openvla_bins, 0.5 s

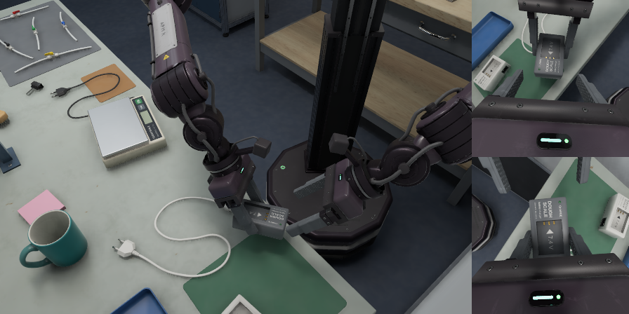R 38 116 708, 45 80 40, -28 55 -79, 60. L 116 99 674, -72 45 54, 26 -54 80, 95. Camera 679, -6 -65 -76

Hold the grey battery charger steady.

127 128 130 127 126 127 115 128 128 128 127 129 128 220
